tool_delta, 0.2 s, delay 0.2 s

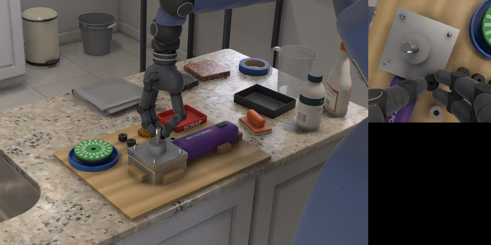R -26 769 1404, -1 99 -14, -84 7 54, 9, tips 0 -15 176, 15 17 179, -15 15 178. Base. Camera 1784, 2 47 88, 100 -4 0

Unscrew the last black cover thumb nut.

R497501504500500407502t500497502i500498499m500500500 B500500500
